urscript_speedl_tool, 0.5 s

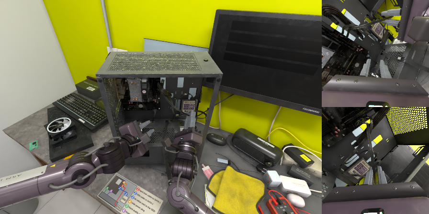R 119 406 470, 22 -38 90, 47 -77 -44, 13. L -46 438 434, 44 29 85, 40 78 -48, 26. Base. Head 0 38. Camera 680, 0 61 79, 100 0 0

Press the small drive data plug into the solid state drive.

speedl(in_tool([0.001, 0.000, 0.000, 0.00, 0.00, 0.00]), a=5) # right
rq_move(255) # right
speedl(in_tool([0.000, 0.000, 0.000, 0.00, 0.00, 0.00]), a=5) # left
rq_move(194) # left
set_base([0.000, 0.000, 0.000])
set_head([0.00, 0.00])
